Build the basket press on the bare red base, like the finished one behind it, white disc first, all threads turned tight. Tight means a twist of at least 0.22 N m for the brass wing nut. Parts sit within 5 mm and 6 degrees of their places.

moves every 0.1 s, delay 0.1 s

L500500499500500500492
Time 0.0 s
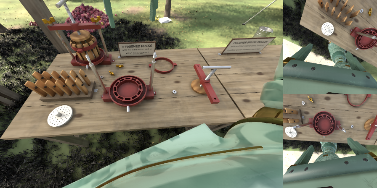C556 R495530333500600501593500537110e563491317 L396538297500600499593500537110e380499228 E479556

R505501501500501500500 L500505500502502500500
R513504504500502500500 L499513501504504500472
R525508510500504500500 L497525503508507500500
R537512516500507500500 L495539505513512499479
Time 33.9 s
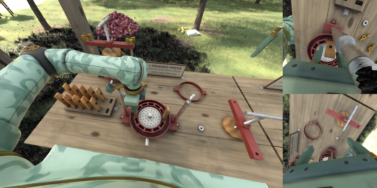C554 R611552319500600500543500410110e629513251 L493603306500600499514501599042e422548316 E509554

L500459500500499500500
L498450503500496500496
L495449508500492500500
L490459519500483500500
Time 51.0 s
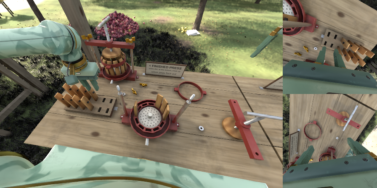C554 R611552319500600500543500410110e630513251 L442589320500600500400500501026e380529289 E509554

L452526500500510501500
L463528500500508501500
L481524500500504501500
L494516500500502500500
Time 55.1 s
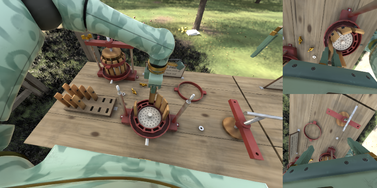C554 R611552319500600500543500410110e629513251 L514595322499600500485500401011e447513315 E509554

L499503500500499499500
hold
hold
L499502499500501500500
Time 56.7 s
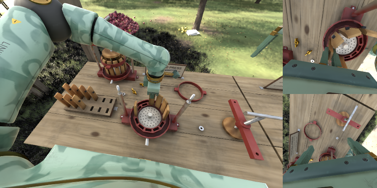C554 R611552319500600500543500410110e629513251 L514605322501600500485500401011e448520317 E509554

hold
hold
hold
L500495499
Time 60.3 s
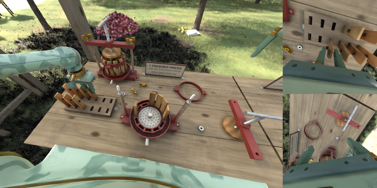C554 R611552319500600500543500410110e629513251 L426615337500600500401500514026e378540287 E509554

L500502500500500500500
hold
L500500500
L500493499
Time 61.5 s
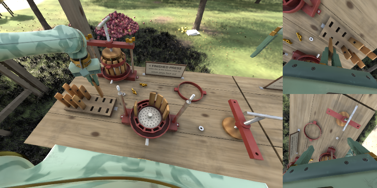C554 R611552319500600500543500410110e629513251 L441596334500600500403500477011e383531293 E509554

L551485489500463499500
L551486489500462499500
L551487488500460499500e541473520
L552490488500459499500e545471517
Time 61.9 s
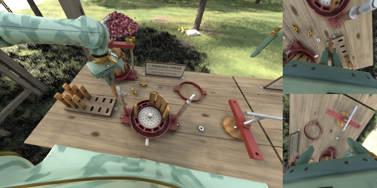C554 R611552319500600500543500410110e629513251 L467588329499600500437500422011e397522304 E509554

L552493488500458499500
L552497488500457499500
L552502489500456499500
L548512490500460499500
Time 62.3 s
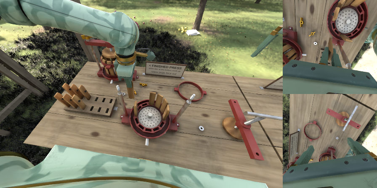C554 R611552319500600500543500410110e629513251 L487586324499600500489500401011e419509311 E509554

L542521491500467499500
L526523495500480498500
L509520499
L501511500500498499500
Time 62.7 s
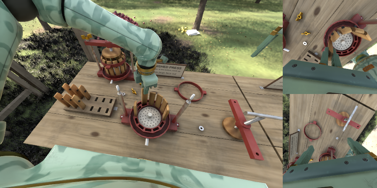C554 R611552319500600500543500410110e629513251 L504593320500600500536500407011e439508313 E509554

hold
L500500500
hold
hold
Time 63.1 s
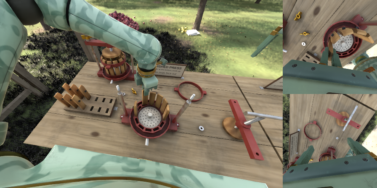C554 R611552319500600500543500410110e629513251 L505596321500600500538500407011e440510314 E509554

L499502500
L499504500501501500500
L499507500
L500509499
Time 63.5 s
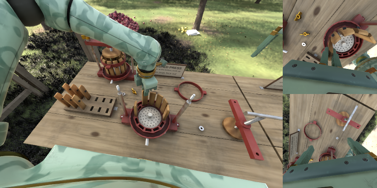C554 R611552319500600500543500410110e629513251 L505598321500600500537500407011e440511314 E509554

L500510499
L500511500
L500511500
L500509499
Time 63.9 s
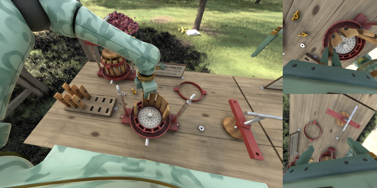C554 R611552319500600500543500410110e629513251 L505603321500600500537500407011e441514315 E509554

L499505499
hold
hold
L500500500
L500500500500500501515
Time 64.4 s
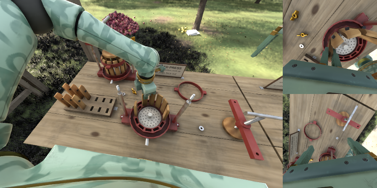C554 R611552319500600500543500410110e629513251 L505605321501600500537500407011e441515316 E509554

hold
hold
hold
L500498499
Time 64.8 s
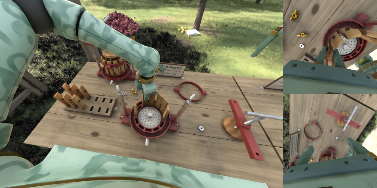C554 R611552319500600500543500410110e629513251 L505605321500600500537500407026e441515316 E509554

L500491499
L499481500
L494468500500501500500
L487459500500502500500
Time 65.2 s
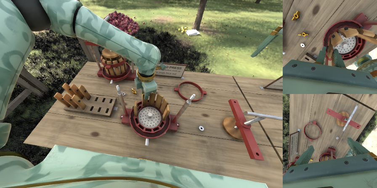C554 R611552319500600500543500410110e629513251 L505601321500600500537501407026e440513315 E509554

L472466501500505500500
L457477502500508500500e456487488
L449487502499510500500
L447493502499512501500
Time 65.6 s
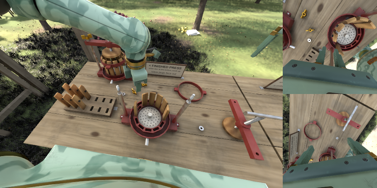C554 R611552319500600500543500410110e629513251 L493587322500600501530501405026e426505310 E509554

L446498502499518501500
L447501501500525501500
L447505500500535501500
L447507500499542501500
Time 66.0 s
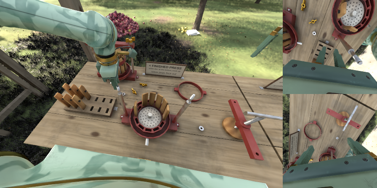C554 R611552319500600500543500410110e629513251 L473585322501600500508500400026e402509303 E509554

L446508500499545501500
L446509499500546501500
L446509499500546501500
L446509499500546502500
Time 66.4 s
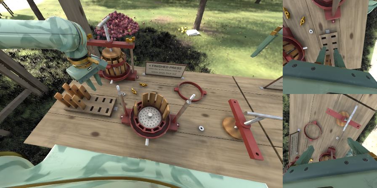C554 R611552319500600500543500410110e630513251 L447588322501600500440501420026e382522290 E509554

L447510499500546501500
L448513499500545501500
L452519499500541501500
L459524500500535501500
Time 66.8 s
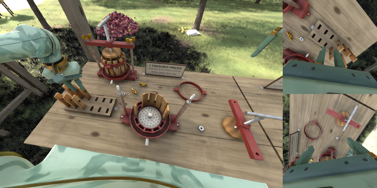C554 R611552319500600500543500410110e629513251 L423592322500600500403500478026e370533273 E509554

L473524500500523501500
L489519500500510501500
L497511500
hold
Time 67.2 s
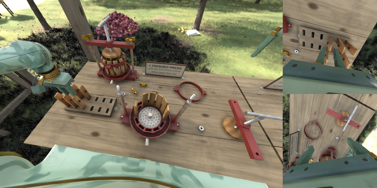C554 R611552319500600500543500410110e630513251 L411602322499600499401499514026e367537266 E509554

L500500499
hold
L500500499
L501506500
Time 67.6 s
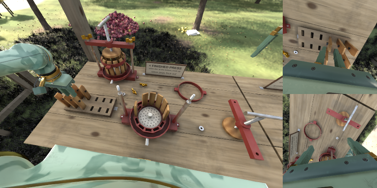C554 R611552319500600500543500410110e630513251 L411603322499600500401499514026e367537266 E509554

L501513500
L500519500
L500523499500499499500
L500520499
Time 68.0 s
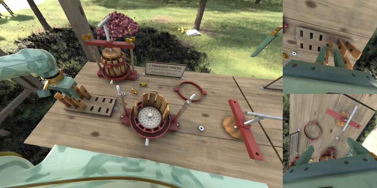C554 R611552319500600500543500410110e629513251 L411609322499600499401499514026e367538267 E509554

L500514500501500500474e501499504
L500507500
hold
hold
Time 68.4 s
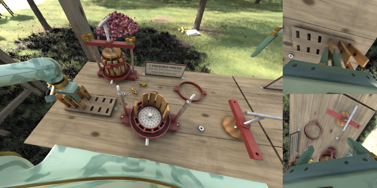C554 R611552319500600500543500410110e630513251 L411615322499600500401499513012e368538269 E509554

L499499499
L499493499
L500483500
L502474500500498500500
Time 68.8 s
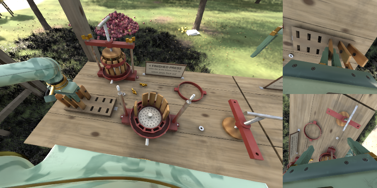C554 R611552319500600500543500410110e630513251 L411614322500600500401500513011e367538268 E509554

L506469499499495500500
L520468500499484500500
L535468501500471500500
L544472501500463500500e514482531
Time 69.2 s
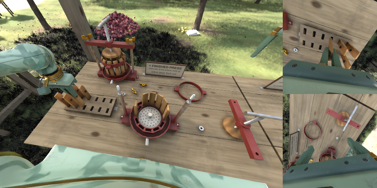C554 R611552319500600500543500410110e630513251 L415602322500600500400500501011e368536269 E509554

L547478501500459500500e520479536
L548483501500458500500e525477536
L550486500500457499500e528475535
L551487500500456499500
